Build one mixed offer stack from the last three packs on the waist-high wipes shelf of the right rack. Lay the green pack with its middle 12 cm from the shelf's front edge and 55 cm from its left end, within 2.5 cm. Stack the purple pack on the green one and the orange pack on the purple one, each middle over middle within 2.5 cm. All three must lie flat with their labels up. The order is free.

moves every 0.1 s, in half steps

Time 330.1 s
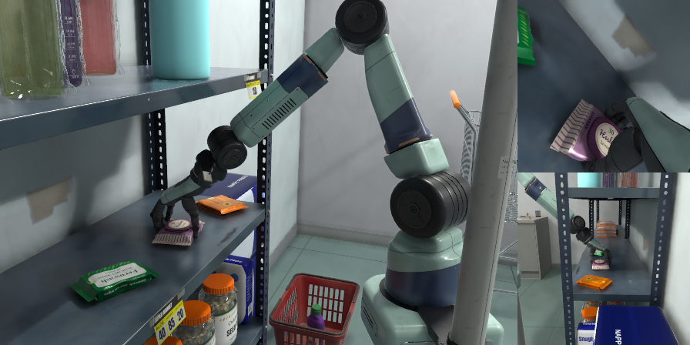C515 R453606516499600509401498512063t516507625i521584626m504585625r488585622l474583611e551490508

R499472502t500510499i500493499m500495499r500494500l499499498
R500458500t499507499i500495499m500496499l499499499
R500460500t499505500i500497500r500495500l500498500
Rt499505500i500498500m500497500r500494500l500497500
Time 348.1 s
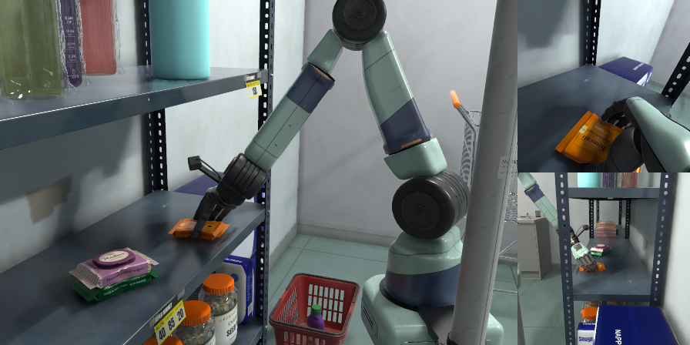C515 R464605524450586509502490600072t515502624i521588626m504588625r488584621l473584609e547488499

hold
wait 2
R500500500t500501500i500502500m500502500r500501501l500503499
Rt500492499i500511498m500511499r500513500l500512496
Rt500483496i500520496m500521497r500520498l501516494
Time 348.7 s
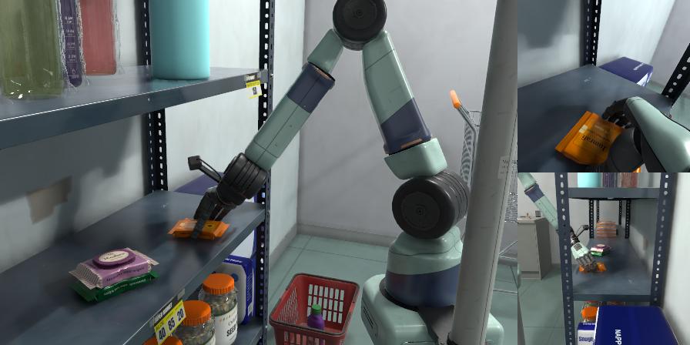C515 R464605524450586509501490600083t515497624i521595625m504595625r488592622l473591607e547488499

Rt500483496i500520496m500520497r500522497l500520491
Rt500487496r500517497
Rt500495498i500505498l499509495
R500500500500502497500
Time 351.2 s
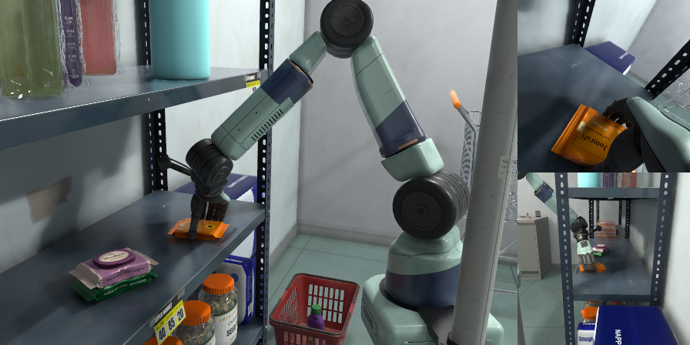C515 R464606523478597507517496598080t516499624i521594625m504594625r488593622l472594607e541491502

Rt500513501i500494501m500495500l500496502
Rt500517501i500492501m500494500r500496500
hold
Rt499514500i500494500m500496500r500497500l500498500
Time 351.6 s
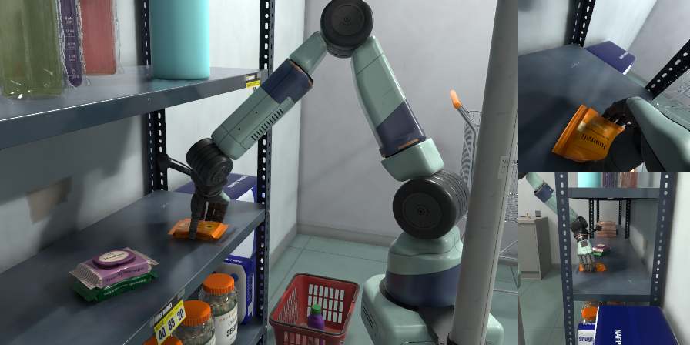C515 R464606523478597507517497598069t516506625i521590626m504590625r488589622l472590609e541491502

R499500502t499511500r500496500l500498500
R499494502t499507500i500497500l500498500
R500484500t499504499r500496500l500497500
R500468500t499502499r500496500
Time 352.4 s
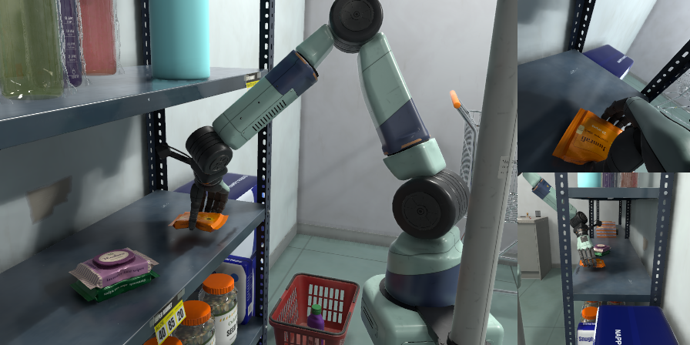C515 R464600523478597507517497598068t515505624i521588625m504587625r488585622l472585609e545489500

Ri500498500m500498500l500498500
Rt500503500
R500500500r500497500
hold
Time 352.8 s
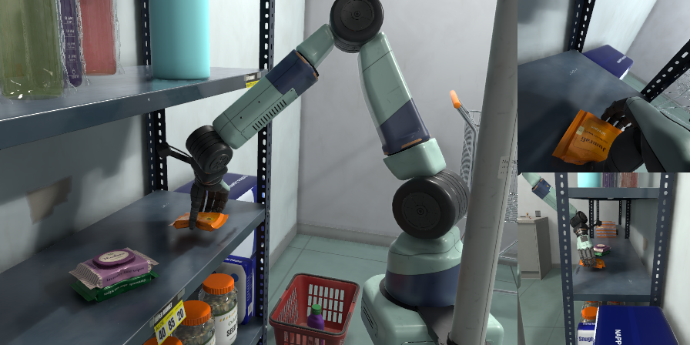C515 R464600523478597507517497598067t516504624i521587625m504586625r487583622l472584609e545489500

R499498494
R496490476502494501500
R489480451503486502500
R481468420505476504500
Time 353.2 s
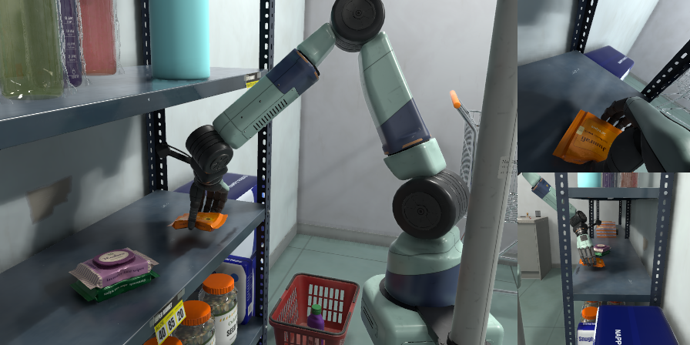C515 R464598520477597507515496599067t516504624i521587625m504586625r487583622l472584609e546488498

R475460395506468505500
R467456379506460505500
R464458374506456505500
R455464372504454505500
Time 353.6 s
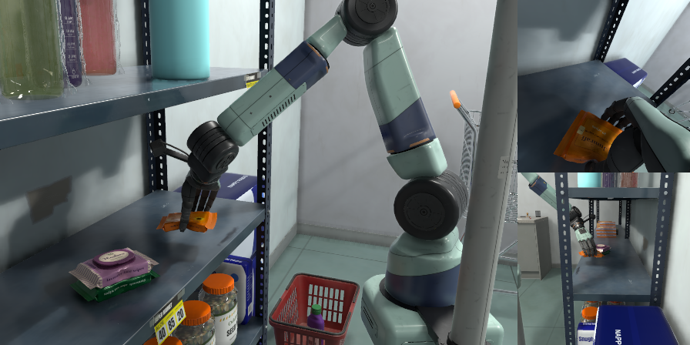C515 R459591501473596506494492599067t516504624i521587625m504586625r487583622l472584609e548485492

R449468373502454504500e492500484
R441476376502452501500
R436480383503452500500
R429490392501452498500
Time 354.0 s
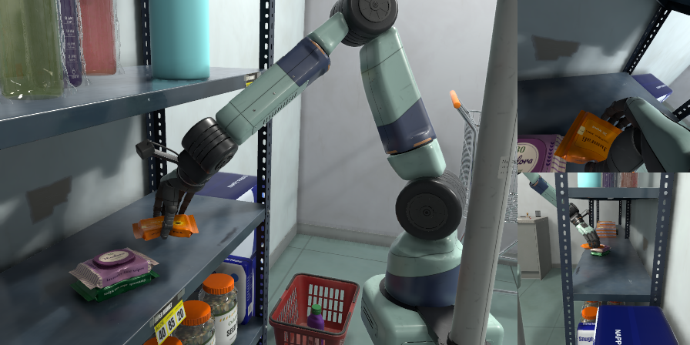C515 R451587482471596500470491595067t516504624i521587625m504586625r487583622l472584609e546485489

R426496403501452498500
R427504418501456496500
R431510432501462496500
R439514448501468496500
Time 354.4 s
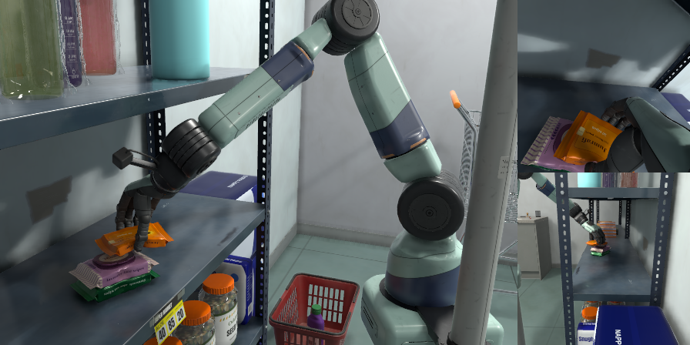C515 R438587464475597494443490582067t516504624i521587625m504586625r487583622l472584609e537490490

R449518461501476496500
R466520476501482498500
R477518487501490498500
R489512494
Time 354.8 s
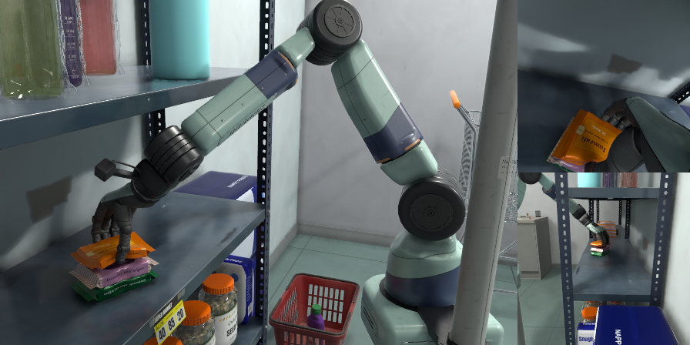C515 R431590459478597492433491574068t516504624i521587625m504586625r487583622l472584609e531494490

hold
R500502500
hold
hold
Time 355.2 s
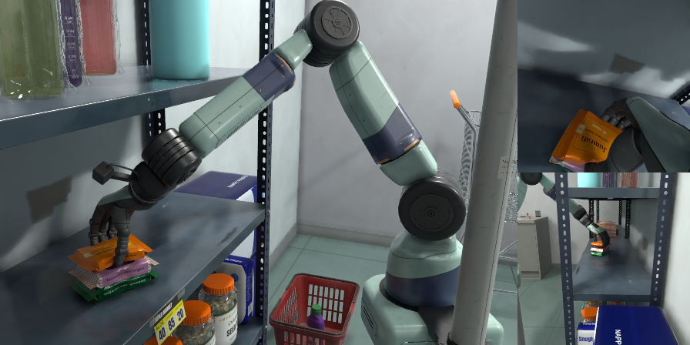C515 R430591458478597491433491574068t516504624i521587625m504586625r487583622l472584609e530494490

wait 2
R501500498i500500501
R502500497t499498500i500506500m500506500r500505500l500506499
R504500495t499487499i500516499m500517500r500519499l500517495
Rt499480497i500521496m500523498r500524498l500522491
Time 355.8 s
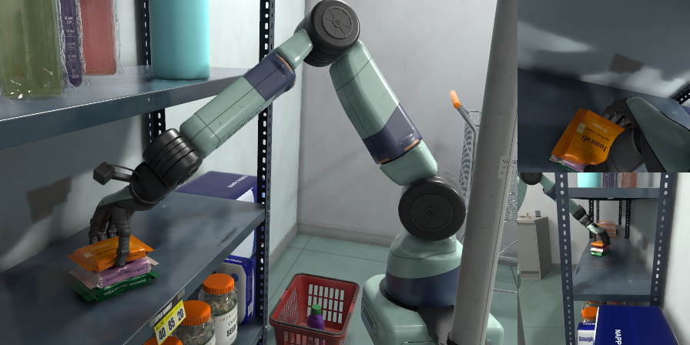C515 R430591458478597491433491574086t516496624i521598625m504597626r487595622l472595606e530494490

Rt499482496i500517496m500519497r501523496l500517492
Rt500490497l500510495
Rr500505499
hold
R504492498500500503500
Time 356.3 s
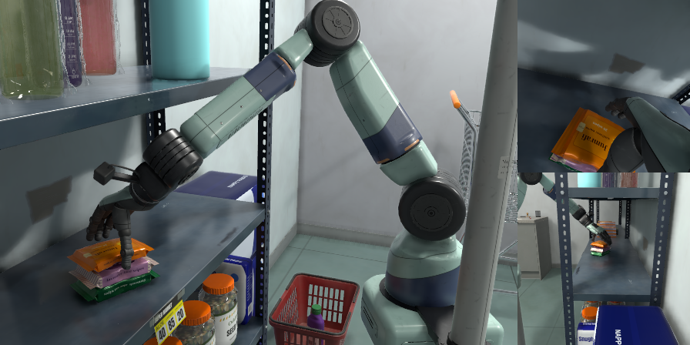C515 R431591458478597491433491574096t515482620i521611621m504611623r488612619l472609599e530494490

R514476495502500507500
R537464485
R567460468505500504500e555464484
R595468452504500498500
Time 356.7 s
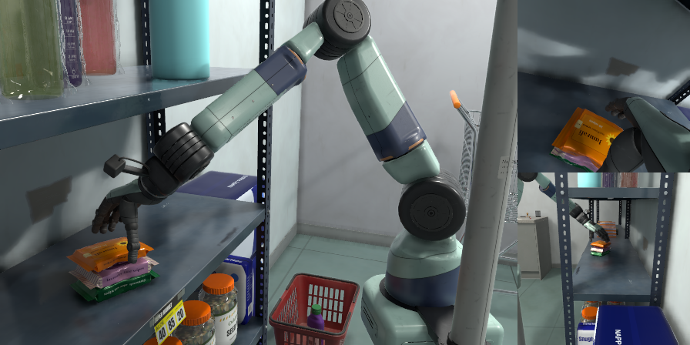C515 R435586456475596493433488574096t515482620i521611621m504611623r487612619l472609599e536490488

R609476440505500491500
R614484434501500486500
R614484431500500480500
R605484432499502482500
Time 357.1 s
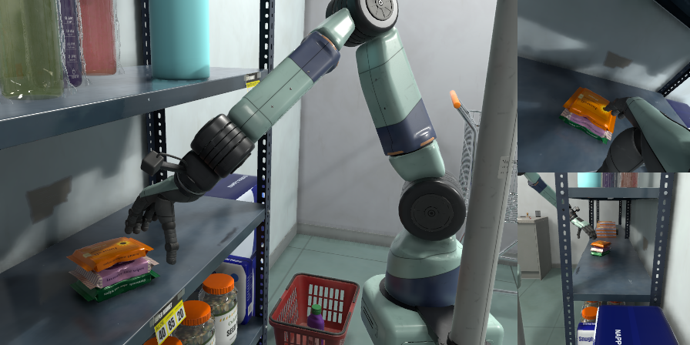C515 R455582445480598494433491574096t515482620i521611621m504611623r487612619l472609599e546484484

R586484440501500483500
R563486455500500487500
hold
R513496490
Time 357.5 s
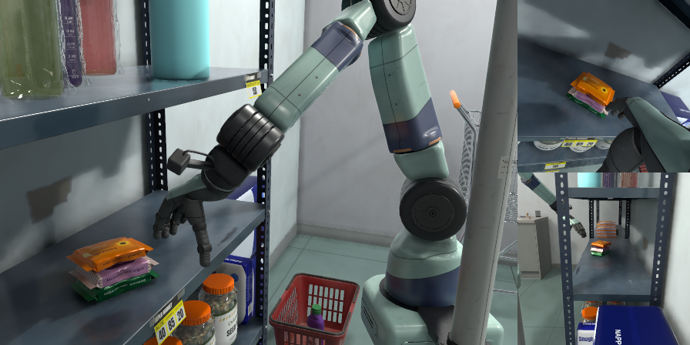C515 R467580437488599495433496574096t515482620i521611621m504611623r487612619l472609599e552482481

hold
hold
hold
hold
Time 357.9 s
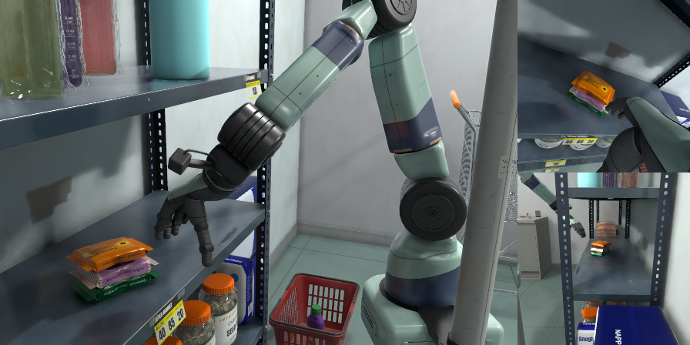C515 R468580437489599494433496574096t515482620i521611621m504611623r487612619l472609599e552482481

hold
hold
hold
hold
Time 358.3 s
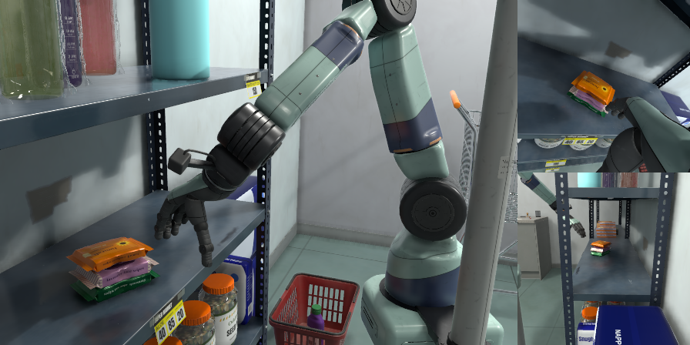C515 R468580437489599494433496574096t515482620i521611621m504611623r487612619l472609599e552482481

done
